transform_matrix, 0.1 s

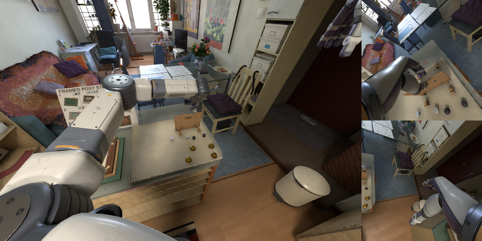R 591 -161 543, 0 0 -100, 100 0 0, 96, tips 15 -12 123, 21 106 124, 4 106 125, -13 107 122, -28 104 102. L 701 218 161, 0 0 -100, -76 -65 0, 17, tips 15 -31 124, 24 -62 125, 7 -63 126, -10 -40 66, -21 -39 60. Base. Head 25 41. Camera 126 35 600, 68 32 -66, 42 -91 0
right matrix: 0.000 1.000 0.000 0.591 1.000 0.000 0.001 -0.161 0.001 0.000 -1.000 0.543; gripper: 0.096; thumb: 0.015 -0.012 0.123; index: 0.021 0.106 0.124; middle: 0.004 0.106 0.125; ring: -0.013 0.107 0.122; little: -0.028 0.104 0.102
left matrix: 0.648 -0.761 0.002 0.701 -0.761 -0.648 0.002 0.218 0.000 -0.003 -1.000 0.161; gripper: 0.017; thumb: 0.015 -0.031 0.124; index: 0.024 -0.062 0.125; middle: 0.007 -0.063 0.126; ring: -0.010 -0.040 0.066; little: -0.021 -0.039 0.060
base: 0.000 0.000 0.000
head: 0.433 0.720

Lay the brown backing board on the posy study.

right matrix: 0.001 1.000 0.000 0.591 1.000 -0.001 0.001 -0.161 0.001 0.000 -1.000 0.543
left matrix: 0.648 -0.761 0.002 0.701 -0.761 -0.648 0.002 0.219 0.000 -0.003 -1.000 0.162; middle: 0.007 -0.062 0.126; little: -0.021 -0.040 0.060
